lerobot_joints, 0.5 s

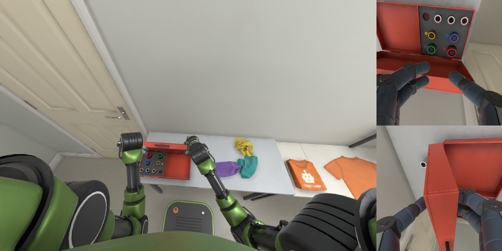R joints -36 -7 117 -20 -53 -136, 470 50 208, 27 34 -90, -96 -1 -29, 28, tips 0 -23 146, 12 22 147, -12 22 146. L joints 8 -12 140 -34 -107 -109, 387 305 271, 24 -10 -97, 1 100 -10, 28, tips 0 23 146, 12 -22 147, -12 -22 147. Torso joints 744. Base. Camera 105 7 941, 59 5 -81, 8 -100 0
{"right_j1.pos": -36.5, "right_j2.pos": -7.4, "right_j3.pos": 117.0, "right_j4.pos": -19.8, "right_j5.pos": -52.6, "right_j6.pos": -136.4, "right_grip.pos": 22, "right_thumb_x.pos": 0.0, "right_thumb_y.pos": -23.1, "right_thumb_z.pos": 146.0, "right_index_x.pos": 11.5, "right_index_y.pos": 22.1, "right_index_z.pos": 146.7, "right_middle_x.pos": -11.5, "right_middle_y.pos": 22.0, "right_middle_z.pos": 146.5, "left_j1.pos": 7.9, "left_j2.pos": -11.7, "left_j3.pos": 139.9, "left_j4.pos": -33.9, "left_j5.pos": -106.7, "left_j6.pos": -108.8, "left_grip.pos": 22, "left_thumb_x.pos": 0.0, "left_thumb_y.pos": 22.7, "left_thumb_z.pos": 145.6, "left_index_x.pos": 11.5, "left_index_y.pos": -22.0, "left_index_z.pos": 146.6, "left_middle_x.pos": -11.5, "left_middle_y.pos": -22.1, "left_middle_z.pos": 146.9, "t1.pos": 744.5, "forward.pos": 0.0, "left.pos": 0.0, "turn_left.pos": 0.0}

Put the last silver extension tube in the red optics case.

{"right_j1.pos": -43.0, "right_j2.pos": -15.0, "right_j3.pos": 118.5, "right_j4.pos": -36.8, "right_j5.pos": -43.1, "right_j6.pos": -122.2, "right_grip.pos": 22, "right_thumb_x.pos": 0.0, "right_thumb_y.pos": -22.2, "right_thumb_z.pos": 145.6, "right_index_x.pos": 11.5, "right_index_y.pos": 22.1, "right_index_z.pos": 146.7, "right_middle_x.pos": -11.5, "right_middle_y.pos": 21.8, "right_middle_z.pos": 146.4, "left_j1.pos": -2.2, "left_j2.pos": -3.3, "left_j3.pos": 131.6, "left_j4.pos": -35.4, "left_j5.pos": -110.8, "left_j6.pos": -100.4, "left_grip.pos": 22, "left_thumb_x.pos": 0.0, "left_thumb_y.pos": 23.6, "left_thumb_z.pos": 145.6, "left_index_x.pos": 11.5, "left_index_y.pos": -22.2, "left_index_z.pos": 146.5, "left_middle_x.pos": -11.5, "left_middle_y.pos": -22.6, "left_middle_z.pos": 146.8, "t1.pos": 744.5, "forward.pos": 0.0, "left.pos": 0.0, "turn_left.pos": 0.0}
